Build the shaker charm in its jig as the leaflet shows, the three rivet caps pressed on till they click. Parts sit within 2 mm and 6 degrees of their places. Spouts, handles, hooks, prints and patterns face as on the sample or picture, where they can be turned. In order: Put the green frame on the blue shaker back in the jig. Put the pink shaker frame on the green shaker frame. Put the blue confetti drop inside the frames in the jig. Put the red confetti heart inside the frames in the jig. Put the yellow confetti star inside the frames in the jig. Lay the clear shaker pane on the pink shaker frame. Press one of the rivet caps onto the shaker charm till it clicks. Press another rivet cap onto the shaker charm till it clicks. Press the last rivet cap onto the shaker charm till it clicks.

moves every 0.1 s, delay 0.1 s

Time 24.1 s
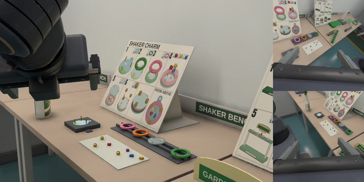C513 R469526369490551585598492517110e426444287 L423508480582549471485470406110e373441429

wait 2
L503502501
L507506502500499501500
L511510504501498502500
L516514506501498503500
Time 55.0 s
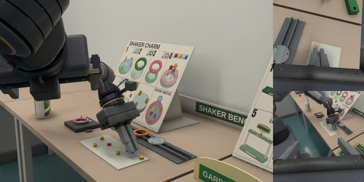C513 R469526369490551585598492517110e425444287 L500586442540581456426500433007e407513493

L499505499500506500500
L500504499501502500509
L499503500
hold
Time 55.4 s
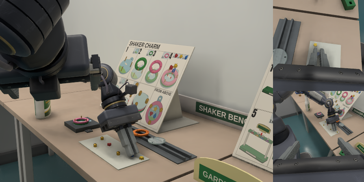C513 R469526369490551585598492517110e425444287 L500589442537581455423500437007e408515493

hold
hold
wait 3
L499496499
L499492499
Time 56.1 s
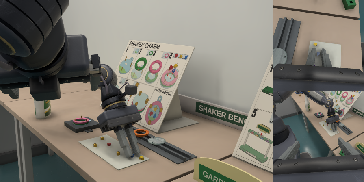C513 R469526369490551585598492517110e425444287 L500589442537581455423500437016e408515493

L500490499500499500500
L500490500500497500500
L500492501501492501500
L500496502502487502500
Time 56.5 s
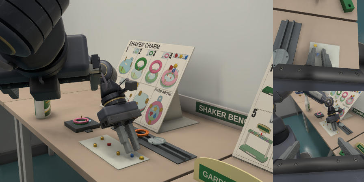C513 R469526369490551585598492517110e426444287 L500585442538581456425500434016e408511492

L501499501503483503500
L501500502503482503500
L501500502502481503500
L500500502502481503500
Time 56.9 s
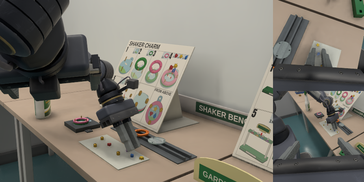C513 R469526369490551585598492517110e426444287 L500585443544584469443500418016e412497488

L500499502502480503500
L500499502502481503500
L500499502501481504500
L499500502501481504500
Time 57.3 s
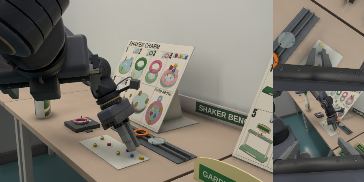C513 R469526369490551585598492517110e426444287 L501585444547587483465500406016e418486482

L499500502501481504500
L499500502501480504500
L498500502500480504500e510497492
L498499502500481504500
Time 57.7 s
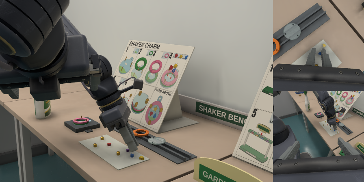C513 R469526369490551585598492517110e425444287 L501585445544590499496500400016e425479474

L498500501500481504500
L499500501499481504500
L498500501499481504500
L498500501499481504500
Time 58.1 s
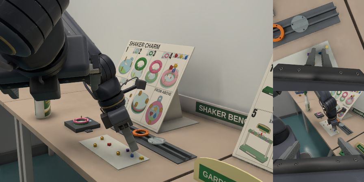C513 R469526369490551585598492517110e425445287 L500585445537592509524500403016e429479471

L498500500499481504500
L498499500498481504500
L498499501498481503500
L498499501498481503500
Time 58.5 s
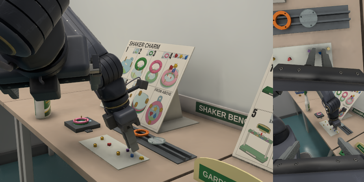C513 R469526369490551585598492517110e425445287 L499585446528595516550500414016e433479468

L498500500498481503500
L498500499498481503500e508505498
L498500499497481503500
L498499500497481502500
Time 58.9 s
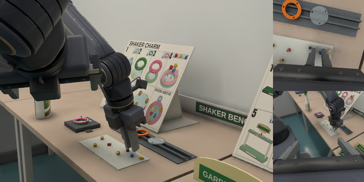C513 R469526369490551585598492517110e425444287 L499585446518596520573500431016e436480467

L498499500497482502500
L498500499497481502500
L498500499497481502500
L498499499496481502500
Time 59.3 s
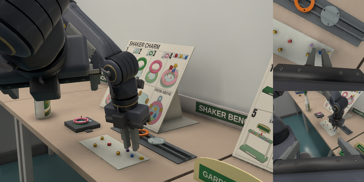C513 R469526369490551585598493517110e425444287 L498586446510598519589500454016e439481466

L498499499496481501500
L498500499496482501500
L499500499496482501500
L499500499496482500500
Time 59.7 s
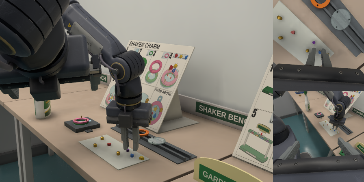C513 R469526369490551585598492517110e425444287 L498586445503599515598500481016e439482466

L499499499497481500500
L499499499496481500500
L499499498496481500500
L499500498496482499500
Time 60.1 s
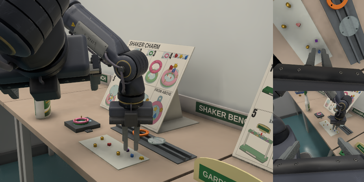C513 R469526369490551585598492517110e425444287 L498586445499600509600500509016e439482466

L499499498496481499500
L499499499496481499500
L500499499497482499500
L500500499497484498500
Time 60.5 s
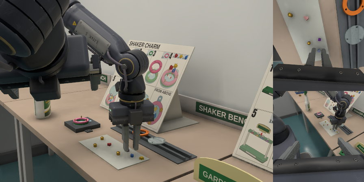C513 R469526369490551585598492517110e425444287 L498586444498600504594500533016e439482466

L500499499498487498500
L499499500499492499500e498502503
L499499499499496500500
hold
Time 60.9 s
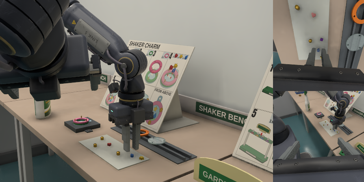C513 R469526369490551585598493517110e425444287 L498586444500600500586500551016e438482467

hold
L500501500500501500500
L500503500
L499506501500501500500
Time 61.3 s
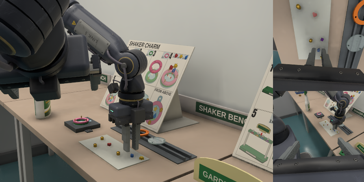C513 R469526369490551585598492517110e425444287 L498586444500600500586500552016e438482467

L499508501
L499507501500501500500
L499504500
hold
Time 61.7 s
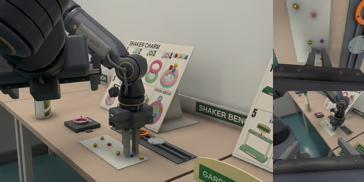C513 R469526369490551585598492517110e425444287 L498589445500600500586500550016e439485468

hold
L500499500500501500492
hold
hold
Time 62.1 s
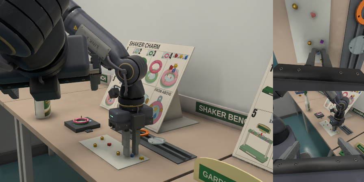C513 R469526369490551585598492517110e425444287 L498589445500600500587500550016e439485468

hold
hold
L499500499500500499497
hold
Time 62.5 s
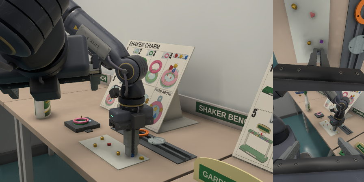C513 R469526369490551585598492517110e425444287 L498589445500600500587500549008e439485468

hold
hold
hold
L499496500
L499490500
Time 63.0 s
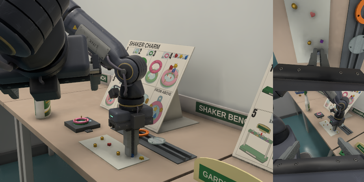C513 R469526369490551585598493517110e425444287 L498589444500600500587500549008e439484468

L500482500
L499477500
L498479501
L496484504500502500500
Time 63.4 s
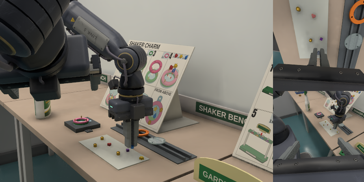C513 R469526369490551585598492517110e425444287 L498582445500600500587500549008e436481467

L492492509500505501500
L488496515500509500500
L483499521500513500500
L479500527500515500500
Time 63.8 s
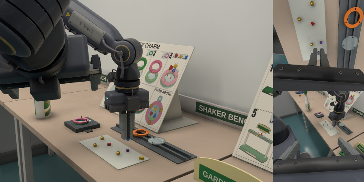C513 R469526369489551585598493517110e425444287 L493579451500600500592500538008e430478470

L477500530500517500500
L475500531500518500500
L474500533500519500500
L475500532500519500500
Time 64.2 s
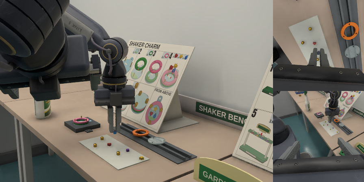C513 R469526369490551585598492517110e425444287 L483579464500600500599500513008e418477476

L475500532500519500500
L475500532501519500500
L475500532501519500500e473503510
L475500532500519500500
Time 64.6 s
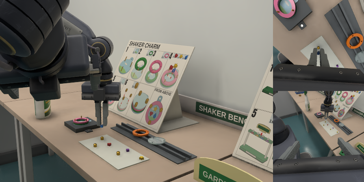C513 R469526369489551585598492517110e425444287 L473579478500600500599500484008e407478480

L475500532500519500500
L475499532500519500500
L476499531500518500500
L477500530500517500500
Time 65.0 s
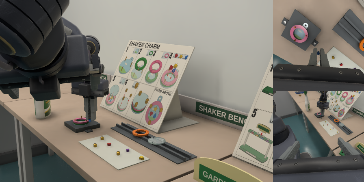C513 R469526369490551585598492517110e426444287 L463579491500600500592500461008e399479482

L480501525500515500500
L484502519501512500500
L489503513501509500500
L494503507500505500500
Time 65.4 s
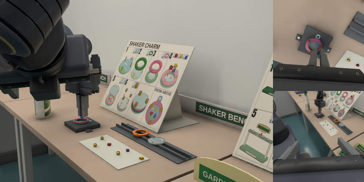C513 R469526369490551585598492517110e426444287 L455581502500600500582500442008e391481484

L497502503
L499501500
hold
hold
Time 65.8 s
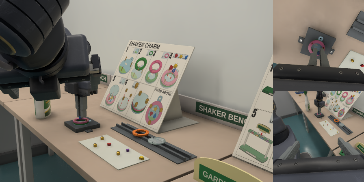C513 R469526369490551585598492517110e426444287 L455582502500600500581500441008e391482485

hold
hold
L499499499498500497500
L499500500496500494500
L498500500493500490500
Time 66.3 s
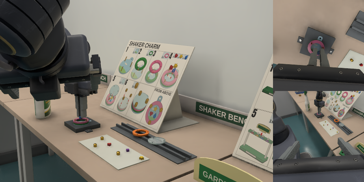C513 R469526369490551585598492517110e426444287 L455582502504600497581495441008e388482485

L499500500491500487500
L499500500490499486500
L499501500491499488500
L499502500495500492500
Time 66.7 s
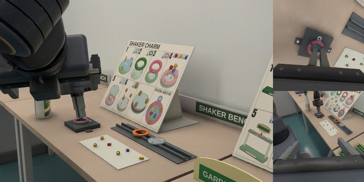C513 R469526369490551585598492517110e426444287 L455582503520597485578475443008e380486487

L500504500
L500506499
L500507499
L499505499
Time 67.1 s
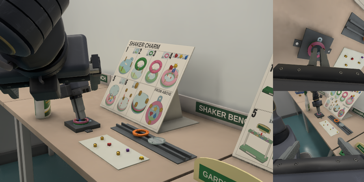C513 R469526369490551585598492517110e426444287 L455585503525595482577469444008e377490488

L499502499
hold
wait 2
L500499499500500500505
L500499499500500500504
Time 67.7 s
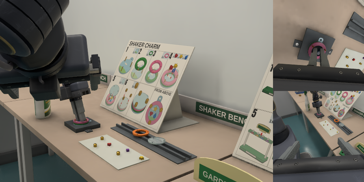C513 R469526369490551585598492517110e426444287 L454586503525595482577469444008e377491488

hold
hold
hold
hold
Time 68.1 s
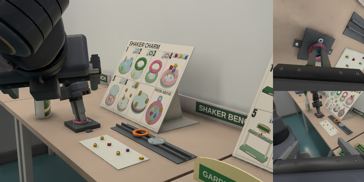C513 R469526369490551585598492517110e426444287 L455586503525595482577469444012e377491488

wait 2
L500496500
L500493500
L499490499
L499489499501500501500
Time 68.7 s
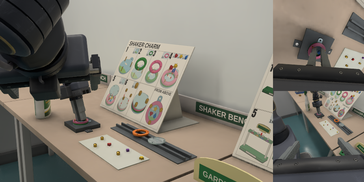C513 R469526369490551585598492517110e426444287 L455584503525595482577469444012e377489488

L498493500503500505500
L497497501506500509500
L497499501509500512500
L497499501509500513500
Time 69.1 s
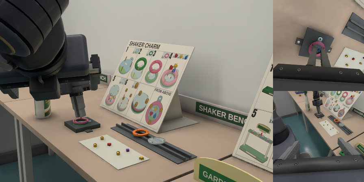C513 R469526369490551585598492517110e426444287 L454582503516598488579480442012e382484486

L497499502508500511500
L497499502507500509500
L498499500505500506500
hold
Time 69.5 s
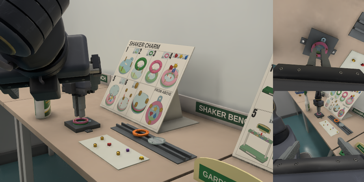C513 R469526369490551585598492517110e426444287 L453582504501600499581499441012e390481485

L499499499
hold
L499499499500500499540
L500499499503500497540
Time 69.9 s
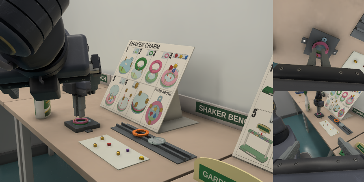C513 R469526369490551585598492517110e426444287 L453582504500600500581500441012e390481484

L501499500507500495540
L501499501512500492540
L501498501515500490500e493483489
L502497500516500489500
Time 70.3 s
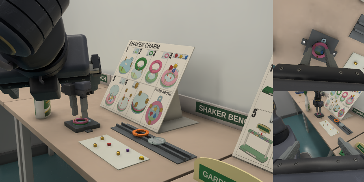C513 R469526369490551585598492517110e426444287 L453582505509599513581500441050e387475481

L502497501516500488500
L502496500515500489500
L501497500515500489500e500493494
L501497500515500489500e489506504
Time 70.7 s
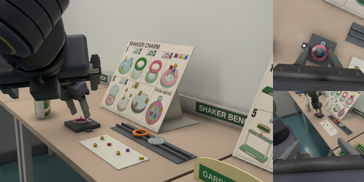C513 R469526369490551585598492517110e426444287 L454581505524591534581501441054e388469477

L501497500515500489500
L502495501513500490500
L503496500511500492500
L502497500507500495500
